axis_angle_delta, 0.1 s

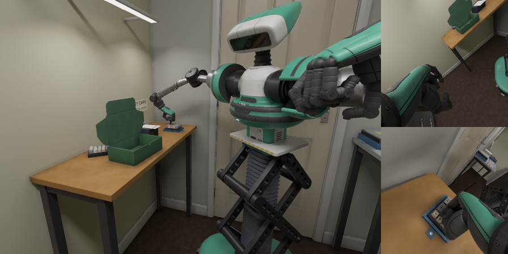R 167 -731 49, -4 -13 -99, -90 44 -2, 0, tips 21 44 80, 17 50 125, 6 44 75, -10 40 66, -22 38 60. L 331 437 326, 1 0 -100, -65 76 0, 16, tips 17 -25 107, 17 -69 108, 7 -43 74, -10 -40 66, -21 -39 60. Base. Camera 640 602 392, -42 -87 -26, -90 43 0

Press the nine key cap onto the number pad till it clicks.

right position: -0.4 -1.2 0.1; rotation: -0.06 1.00 0.04 0.3; thumb: 0.1 0.0 0.0; index: -0.2 1.5 0.3; middle: 0.0 0.0 -0.1; ring: 0.0 0.0 0.0; little: 0.0 0.0 0.0
left position: -0.2 0.1 0.0; rotation: -0.76 -0.64 0.11 0.2; gripper: 1.6; thumb: 0.0 0.0 0.0; index: -0.1 0.0 0.0; middle: 0.0 0.0 0.0; ring: 0.0 0.0 0.0; little: 0.0 0.0 -0.1
base: 0.0 0.1 0.0
